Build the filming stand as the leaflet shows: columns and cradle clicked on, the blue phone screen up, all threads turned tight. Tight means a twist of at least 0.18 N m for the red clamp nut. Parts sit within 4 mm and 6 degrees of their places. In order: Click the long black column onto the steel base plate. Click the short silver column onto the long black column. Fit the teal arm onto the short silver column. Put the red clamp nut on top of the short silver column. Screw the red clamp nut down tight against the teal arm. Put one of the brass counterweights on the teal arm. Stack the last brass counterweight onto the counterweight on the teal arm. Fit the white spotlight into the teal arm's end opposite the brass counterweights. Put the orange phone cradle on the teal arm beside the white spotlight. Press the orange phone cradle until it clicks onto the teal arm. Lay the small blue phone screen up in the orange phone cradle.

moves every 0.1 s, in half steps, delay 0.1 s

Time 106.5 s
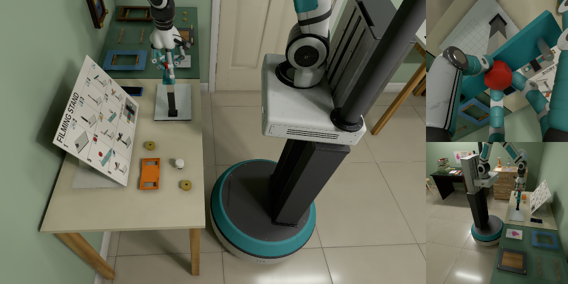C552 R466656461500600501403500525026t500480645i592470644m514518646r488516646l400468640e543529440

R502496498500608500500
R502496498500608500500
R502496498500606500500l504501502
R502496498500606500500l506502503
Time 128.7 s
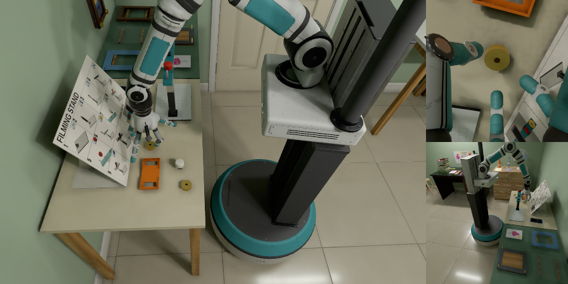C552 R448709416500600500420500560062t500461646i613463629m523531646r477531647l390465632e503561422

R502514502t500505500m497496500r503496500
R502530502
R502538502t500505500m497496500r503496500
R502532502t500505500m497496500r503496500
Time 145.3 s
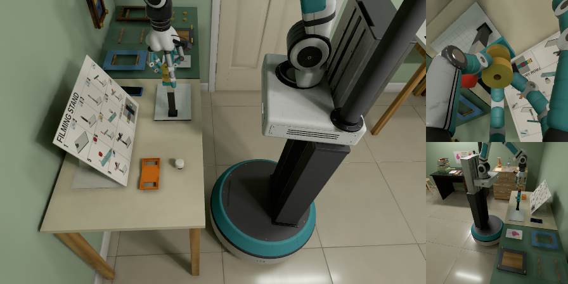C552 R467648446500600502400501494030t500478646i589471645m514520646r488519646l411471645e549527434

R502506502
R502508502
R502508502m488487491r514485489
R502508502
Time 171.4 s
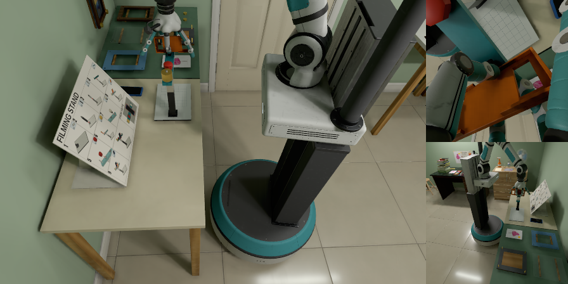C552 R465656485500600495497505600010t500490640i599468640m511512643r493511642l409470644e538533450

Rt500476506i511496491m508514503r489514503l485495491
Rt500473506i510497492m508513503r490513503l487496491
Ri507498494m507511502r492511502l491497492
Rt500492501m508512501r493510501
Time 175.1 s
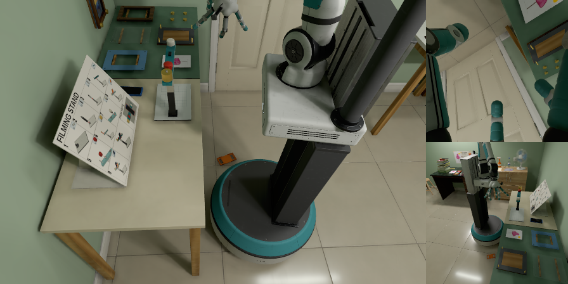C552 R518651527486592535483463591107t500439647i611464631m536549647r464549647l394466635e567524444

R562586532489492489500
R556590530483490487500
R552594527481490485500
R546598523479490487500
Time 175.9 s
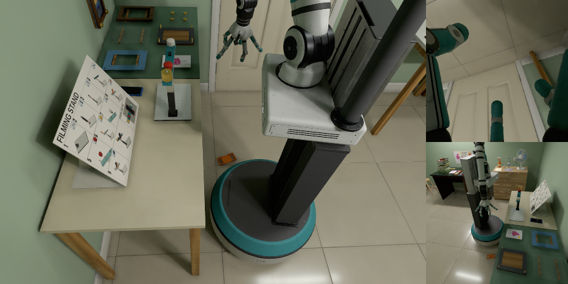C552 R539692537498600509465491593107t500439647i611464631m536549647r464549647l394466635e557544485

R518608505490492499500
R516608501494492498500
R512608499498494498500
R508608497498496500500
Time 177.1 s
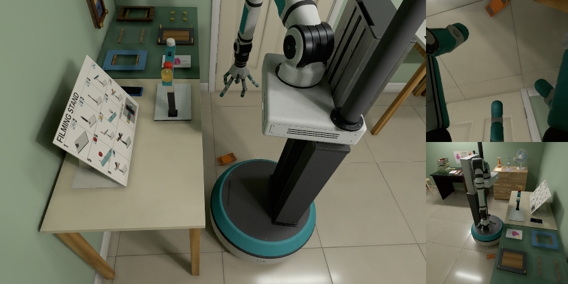C552 R543743537500600500458500591107t500439647i611464631m536549647r464549647l394466635e551583511

hold
hold
R500498498
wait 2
R500500498
R500504498
R500510498e500512500
R500518498e500520498
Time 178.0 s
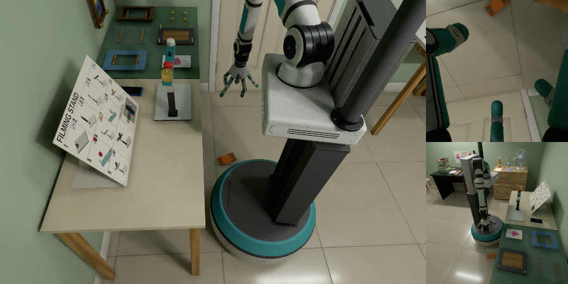C552 R543744537500600500458500591107t500439647i611464631m536549647r464549647l394466635e551584511

R500524498e500526498
R500528498e500530500
R500536498e500538502
R500542498e500544502
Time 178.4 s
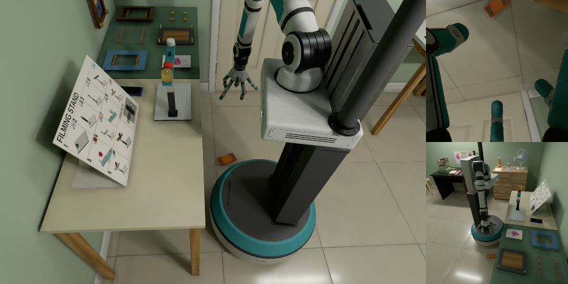C552 R543750537500600500458500591107t500439647i611464631m536549647r464549647l394466635e551591511

R500548500e500550502
R502548498e500550502
R502544498e500546502
R502536498e502538500
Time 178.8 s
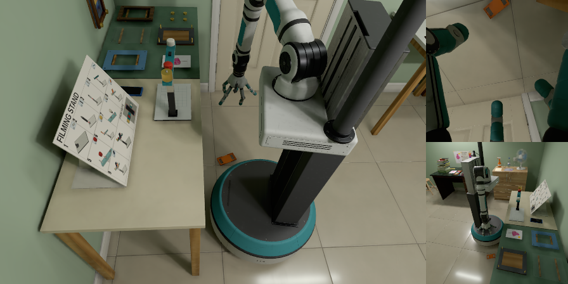C552 R543761537500600500458500591107t500439647i611464631m536549647r464549647l394466635e551601511

R500538498e500540500
R500536498e500538500
R500534498e500536500
R500532498e502536500
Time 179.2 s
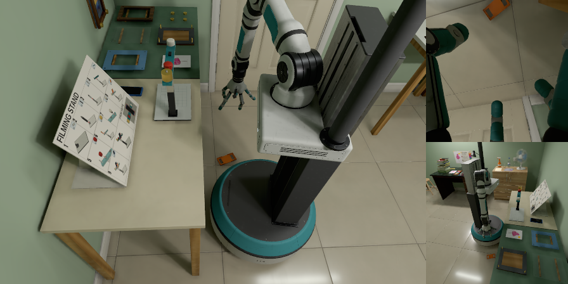C552 R543769537500600500458500591107t500439647i611464631m536549647r464549647l394466635e551609511

R500538498e502540500
R500542498e500544500
R502544498e500546502
R502538500e502538500
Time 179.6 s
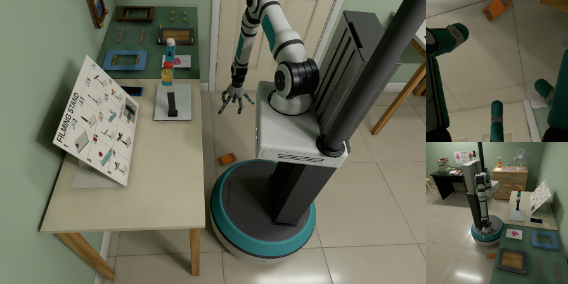C552 R543778537500600500458500591107t500439647i611464631m536549647r464549647l394466635e551618511

R500538500e502540500
R500538498e500540500
R500536498e500536500
R500534500e500536500
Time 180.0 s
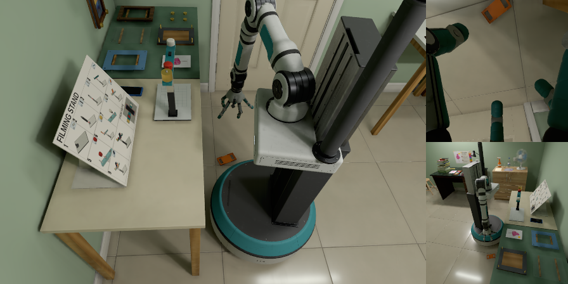C552 R543787537500600500458500591107t500439647i611464631m536549647r464549647l394466635e551626511

R500536500e500538500
R502534498e502536500
R502536498e502538500
R500538498e500540500
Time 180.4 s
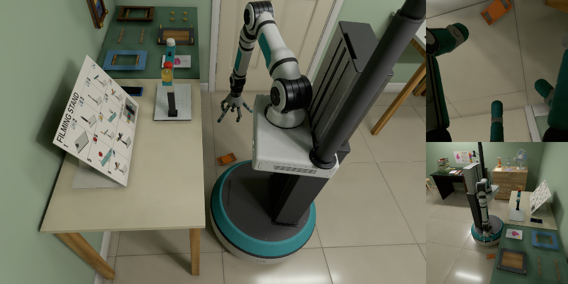C552 R543794537500600500458500591107t500439647i611464631m536549647r464549647l394466635e551634511

R500538498e500540500
R500536500e500538500
R500538500e500540500
R500538498e500540500
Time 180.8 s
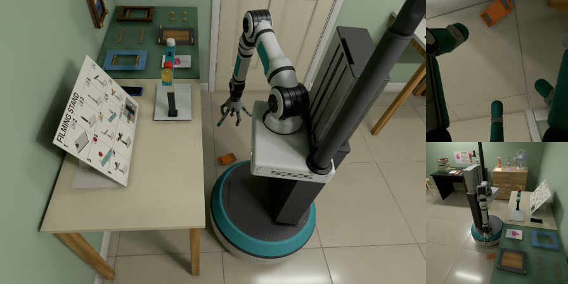C552 R543803537500600500458500591107t500439647i611464631m536549647r464549647l394466635e551643511

R500538498e500538500
R500536500e502538500
R500538500e502540500
R502540498e502542500
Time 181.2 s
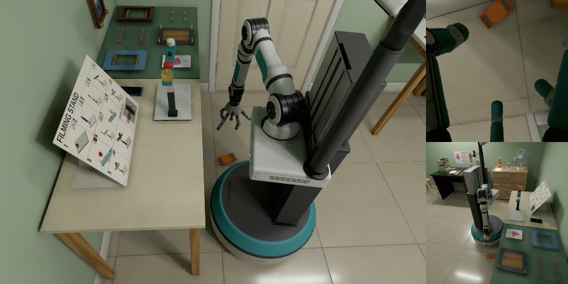C552 R543811537500600500458500591107t500439647i611464631m536549647r464549647l394466635e551651511

R502542498e500544500
R500542498e500544500
R500542500e500544500
R500542500e500544500
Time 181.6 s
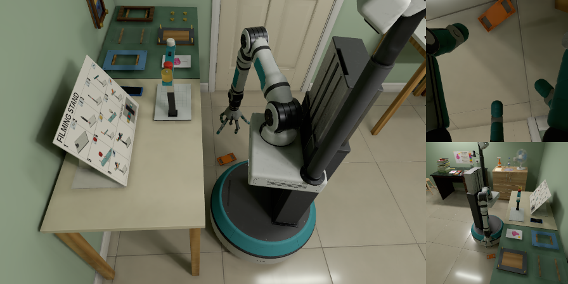C552 R543821537500600500458500591107t500439647i611464631m536549647r464549647l394466635e551661511

R500542500e500544500
R500542498e500544500
R500542498e500544500
R500542498e500544500
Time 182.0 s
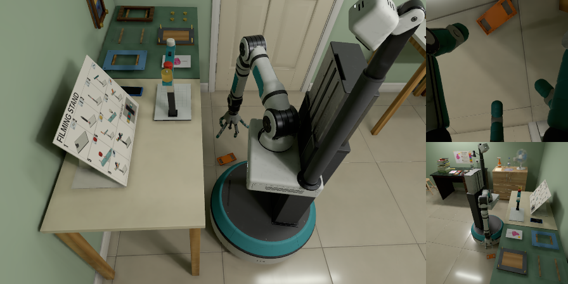C552 R543830537500600500458500591107t500439647i611464631m536549647r464549647l394466635e551670511

R500540500e500542500
R500538500e502540500
R500534500e502536498
R502526498e502530496
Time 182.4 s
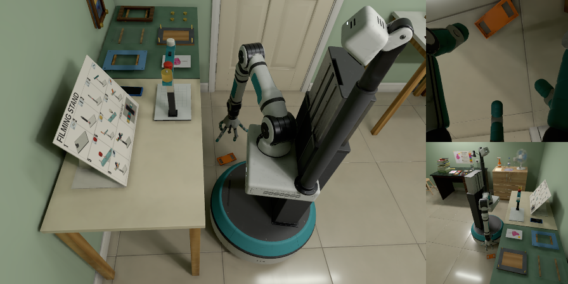C552 R543839537500600500458500591107t500439647i611464631m536549647r464549647l394466635e551679511

R500518500e502522498
R500512500
R500508500
hold
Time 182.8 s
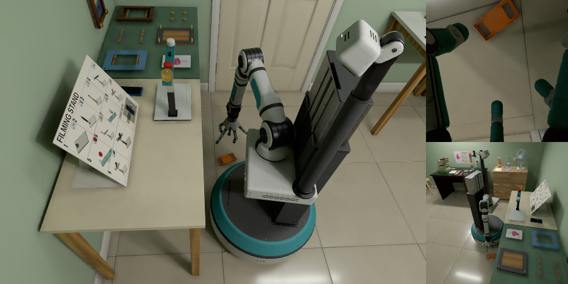C552 R543843537500600500458500591107t500439647i611464631m536549647r464549647l394466635e551682511

hold
hold
R500502500e502504498
R500508500
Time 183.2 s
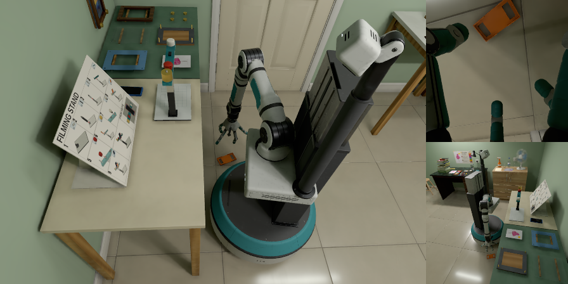C552 R543844537500600500458500591107t500439647i611464631m536549647r464549647l394466635e551683511

R500518498e500520500
R500530500e500532500
R500542498e500544500
R500548500e500550502
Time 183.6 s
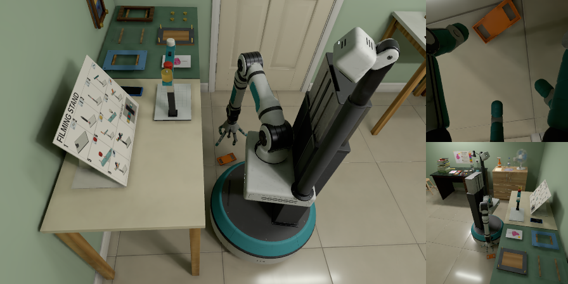C552 R543850537500600500458500591107t500439647i611464631m536549647r464549647l394466635e551689511

R500550500e500552504
R500546500e500546502
R500540498e500542500
R500540498e500542500
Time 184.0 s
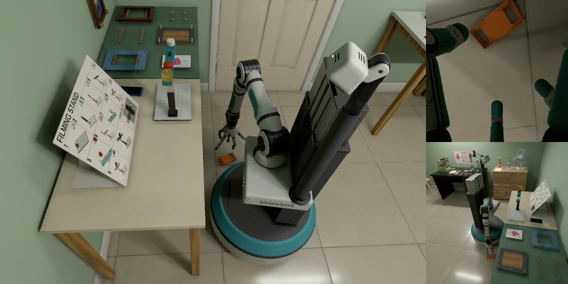C552 R543860537500600500458500591107t500439647i611464631m536549647r464549647l394466635e551699511

R500538498e502540500
R502540500e502542500
R502544500e502546500
R500546500e500546500
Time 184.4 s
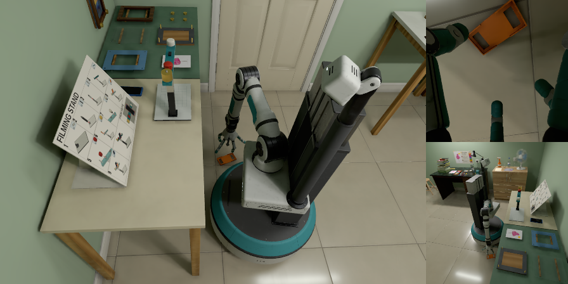C552 R543870537500600500458500591107t500439647i611464631m536549647r464549647l394466635e551709511

R500542500e500544500
R500540500e500542500
R500540498e500542500
R500542498e500544500
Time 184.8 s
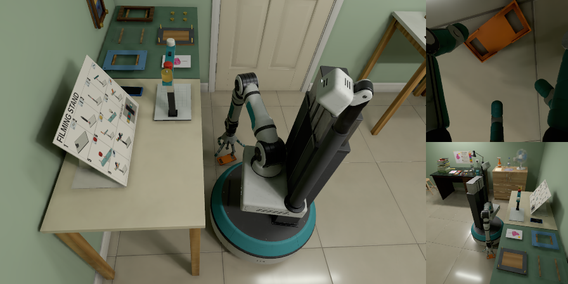C552 R543878537500600500458500591107t500439647i611464631m536549647r464549647l394466635e551716511

R500544500e500544500
R500542500e500544500
R500540500e500542500
R500536500e502538500
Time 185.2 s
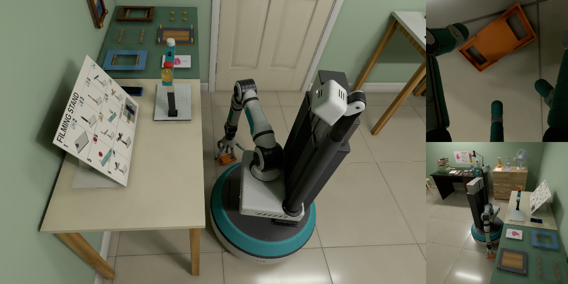C552 R543888537500600500458500591107t500439647i611464631m536549647r464549647l394466635e551727511

R500530500e502532498
R500520500e502524496
R500508500
hold
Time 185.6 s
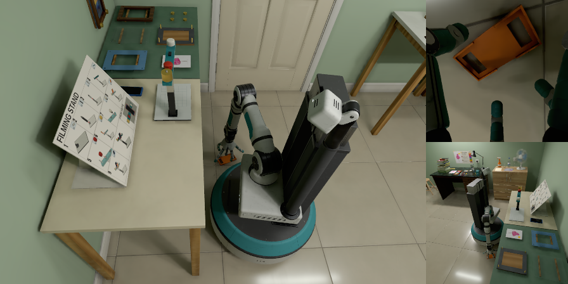C552 R543893537500600500458500591107t500439647i611464631m536549647r464549647l394466635e551732510

hold
hold
hold
R500522500t500501500i502499498m499500500r500499500l493498494
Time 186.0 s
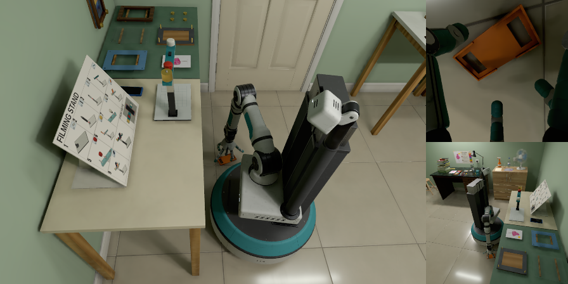C552 R543893537500600500458500591107t500439647i611464631m536549647r464549647l394466635e551732511

R500544498t500504500m497497500r503496500
R500550498t500505500m497496500l494498494
R500544500t500505500r503496500
R500540500t500505500m497496500r503496500
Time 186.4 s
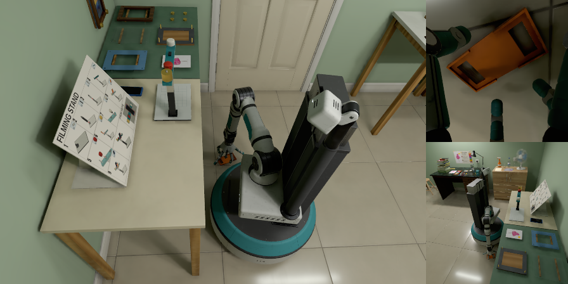C552 R543903537500600500458500591098t500443647i611464631m533546647r467546647l390465632e550741513

R500534500t500505500m497496500r503496500
R500526500t500505500m497496500r503496500
R500520498t500505500m497496500r503496500
R500510500t500505500m497496500r503496500
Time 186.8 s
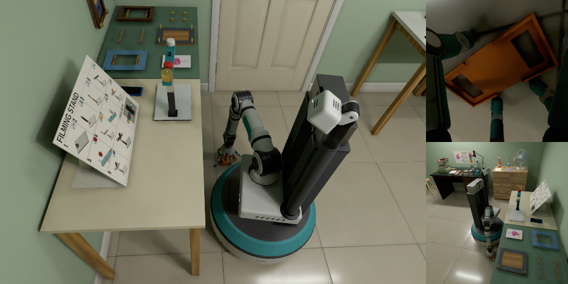C552 R543909536500600500458500591086t500450647i611464631m530542647r470541647l391465633e550747514

Rt500505500m497496500r503496500
Rt500505500m497496500r503496500
Rt500505500r503496500
Rt500506500m496496500r503496500
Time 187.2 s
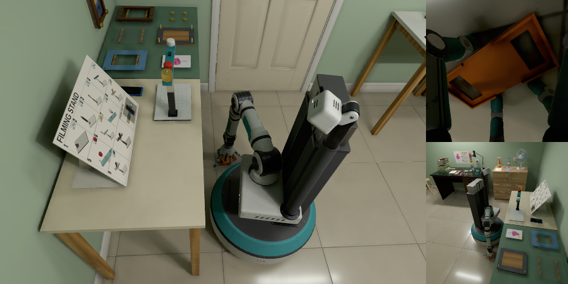C552 R543909537500600501458499591079t500454647i611464631m529540647r473537647l391465633e550747514

Rt500506500m496496500r503496500
Rt500506500m497496500r503496500
Rt500501500m497495500r500499500
Rt500501499m497495499
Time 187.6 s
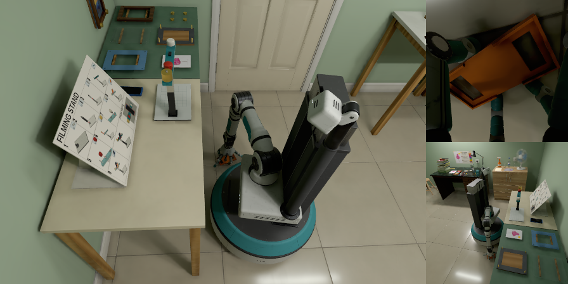C552 R543909537500600500458500591073t500456647i611464631m526537647r474536647l391465633e550747514

Rm497495499
Rm496495500
Rt500508498m497496499r504495499l496499497
Rt500520494i499500501m491488496r510487495l499499499
R502496498t500529488i496501504m486481491r515479491l502500502e500498500
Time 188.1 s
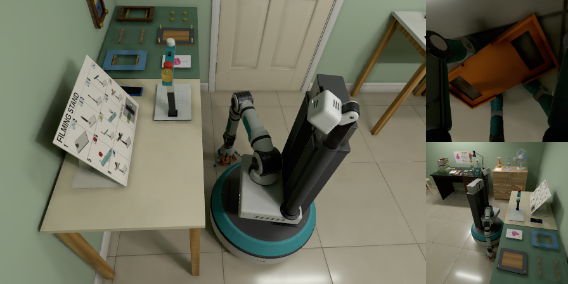C552 R543909537500600501458499591069t500457646i611464631m525534647r476534647l390464632e550747514

R502486498t500530487i493502506m484478490r515477490l506502505e500488500
R500472500t500530487i493502506m487478490r513476490l507502506e500474500
R500460500i494502505m491477491r510476490l506502505e500462500
R500452500i495502504m493477492r508476491l504501503e500454500
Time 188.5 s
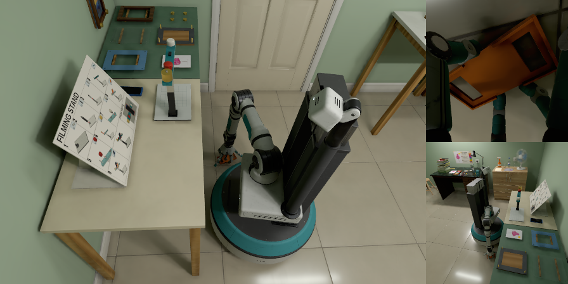C552 R543904537500600500458500591064t500459646i604466637m520534645r480534646l397466638e550742514

R500446500e500448500
R500448500e500450500
R500452500i499500501m494476491r507475490e500454500
R500454500e500456500
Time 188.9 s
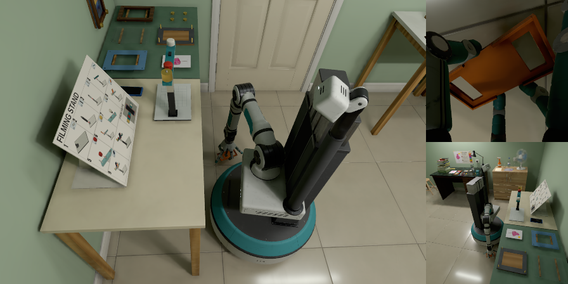C552 R543893536500600500458500591064t500459646i600467640m520534646r480534646l400467640e550731514

R500454500m495476491r506474490e500456500
R500456500e500458500
R500458500e500460500
R500458500i499500500m496476492r505474491e500460500
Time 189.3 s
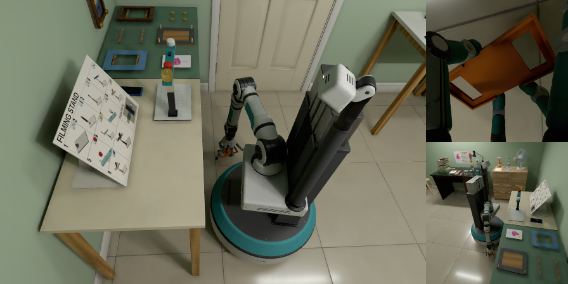C552 R543884536500600500458500591064t500458646i600467640m521533645r479533646l400467640e550722514

R500458500e500460500
R500458500i498501501r504474491e500460500
R500460500i496502503m497476492r503474491e500462500
R500460500i495502503e500462500
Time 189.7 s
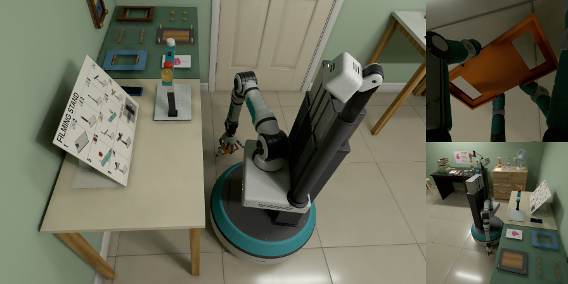C552 R543875537500600500458500591064t500458646i597468641m521533646r479533646l400467640e550714514

R500460500e500462500
R500462500i499500500m498476492r503474491e500462500
R500462498i499500500m499476492r502474491e500464500
R500462498i498501501e500464500
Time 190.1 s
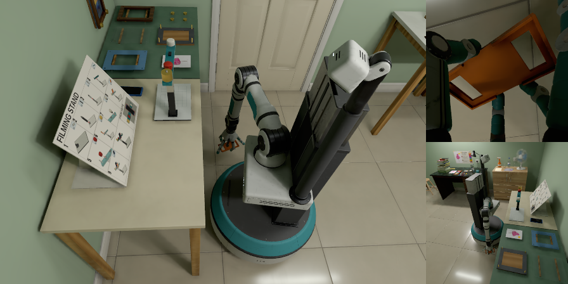C552 R543868536500600500458500591065t500458646i594470643m521533646r479533646l400467640e550706514

R500460500e500462500
R500464500i497501501m499476492r501474491e500466502
R500472500e500472502
R500482500i498501501m500476492e500484502
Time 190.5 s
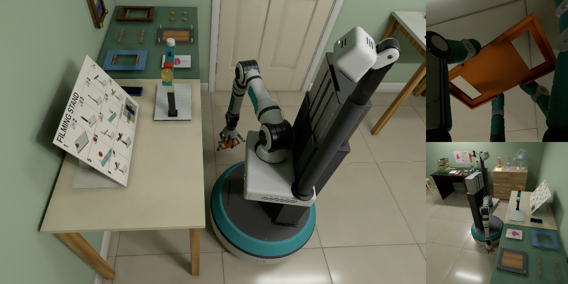C552 R543860537500600500458500591065t500457646i590471645m521533646r478532646l400467640e550698514

hold
hold
Rm501476492r500474491
hold
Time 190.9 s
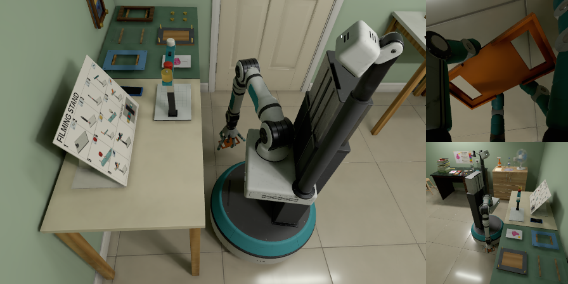C552 R543860537500600500458500591065t500457646i589471645m522532645r478532646l400467640e550698514

hold
R500496498t500532486m502476493r499474491
R500492498
R500486500e500488500
R500480500e502482502
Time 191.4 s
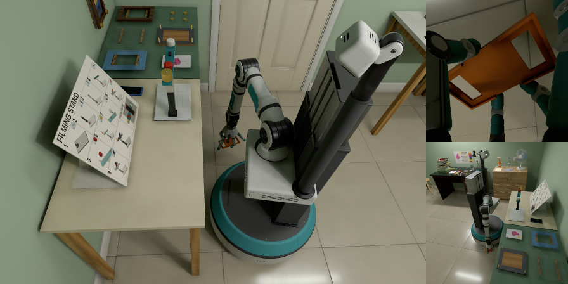C552 R543858536500600500458500591065t500457646i589471645m522532646r478532646l400467640e550696514

R500474500m503476493r498474491e502476502
R500470500e502472500
R500462500e502464500
R500454498e502456500
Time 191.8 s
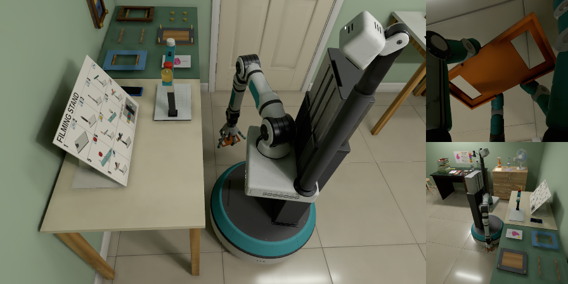C552 R543852536500600500458500591065t500457646i589471645m522532646r478532646l400467640e550690514

R500448500e502450500
R500448500m504476493r497474491e502450500
R500448500e502450500
R500452500e502454500
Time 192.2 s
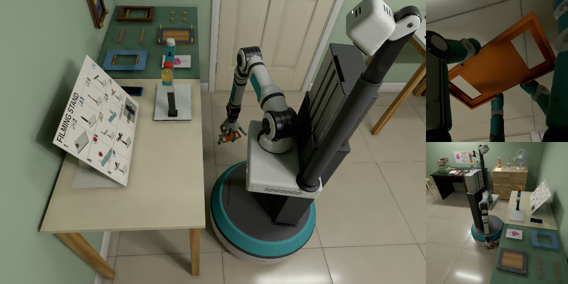C552 R543841536500600500458500591065t500457646i589471645m523532646r477532646l400467640e550679514

R500458500e502460500
R500462500m505476493r496474492e500464500
R500460500e500462500
R500460500e500462500
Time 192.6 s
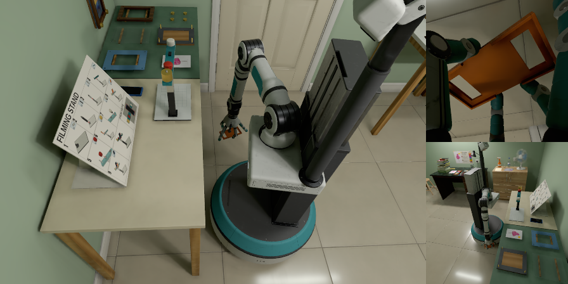C552 R543833537500600500458500591065t500457646i589471645m523532646r477531646l400467640e550671514

R500462498e502462500
R502464498e502468502
R502460500e500460500
R500458500e500460500
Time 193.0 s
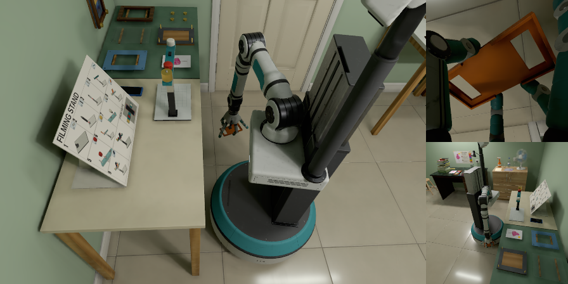C552 R543825537500600500458500591065t500457646i589471645m523532646r477531646l400467640e550663514

R500458500e500460500
R500458498e500460500
R500458500m506476493r496474492e500460500
R500460500e500462500
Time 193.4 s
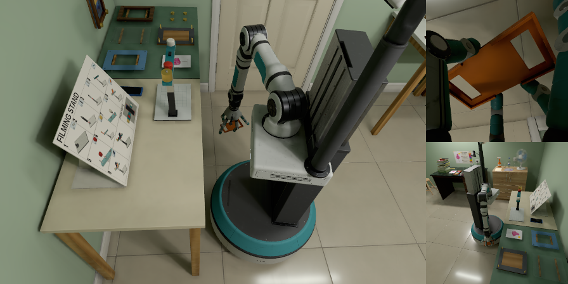C552 R543816537500600500458500591066t500457646i589471645m524532646r477531646l400467640e550655514

R500458500e500460500
R500458498e500460500
R500458498e500460500
R500458498e502460500
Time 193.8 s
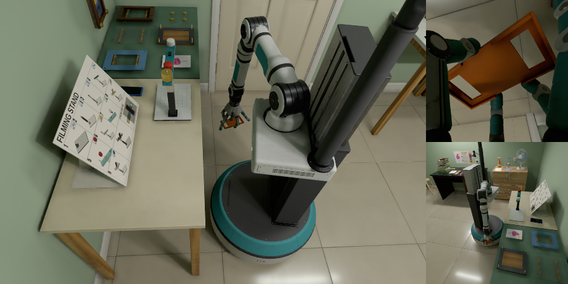C552 R543808537500600500458500591066t500456646i589471645m524531646r477531646l400467640e550646514

R500462500e502464500
R502468500e502470502
R502464498e500464502
R500454500e500456500
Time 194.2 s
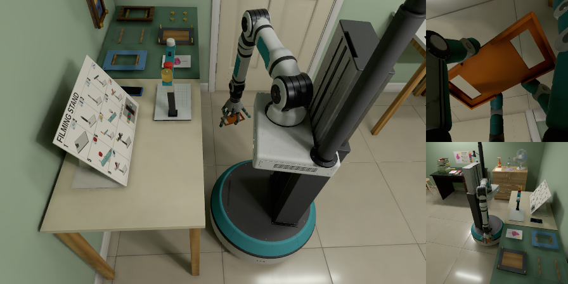C552 R543800537500600500458500591066t500456646i589471645m525531646r477531646l400467640e550638514

R500454500e500456500
R500454498e500456500
R500454498e500456500
R500454500e500456500
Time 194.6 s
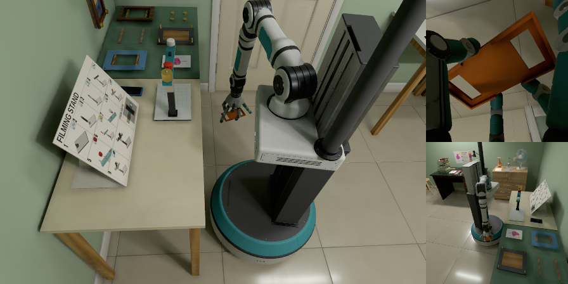C552 R543791537500600500458500591066t500456646i589471645m525531646r477531646l400467640e550629514

R500454500e502458500
R500462500e502464500
R502466498e500468500
R502466498e500468502
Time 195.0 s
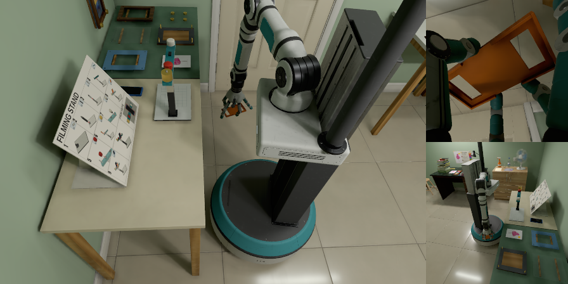C552 R543784537500600500458500591066t500456646i589471645m525531646r477531646l400467640e550622514

R500456498e500458500
R500456500e500458500
R500458500e500460500
R500460498e500462500
